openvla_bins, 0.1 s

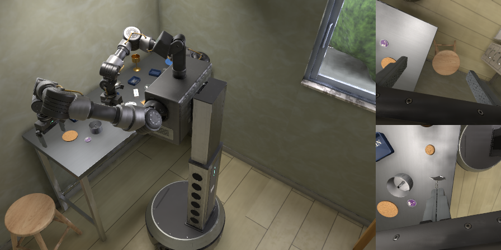R -419 -72 1823, -2 72 69, 94 25 -24, 0. L -633 56 1521, -2 73 69, -45 61 -65, 110. Base. Camera 1387, 2 -73 -69

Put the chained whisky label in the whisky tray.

133 116 127 127 128 129 0 128 128 128 128 128 128 255 128 128 128
